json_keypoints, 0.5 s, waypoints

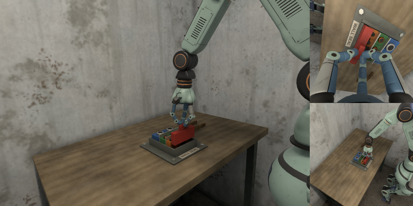R 383 95 128, 5 4 -100, 100 -8 5, 6, tips 0 -17 145, 7 6 142, -2 7 145. Base. Camera -130 624 397, 77 -59 -24, -62 -78 -6
{"arm": {"points": [376.0, 90.1, 248.1, 369.6, 96.2, 127.8, 395.5, 94.2, 129.1], "thumb": [0.0, -16.6, 144.8], "index": [7.0, 6.2, 142.4], "middle": [-2.3, 6.7, 145.1]}, "base": [0.0, 0.0, 0.000]}

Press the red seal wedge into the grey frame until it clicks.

{"arm": {"points": [380.1, 89.4, 221.3, 354.4, 97.1, 99.9, 418.8, 92.1, 103.2], "thumb": [0.0, 20.0, 117.3], "index": [-27.7, -15.6, 103.0], "middle": [33.7, -21.3, 96.1]}, "base": [0.1, 0.0, 0.000]}
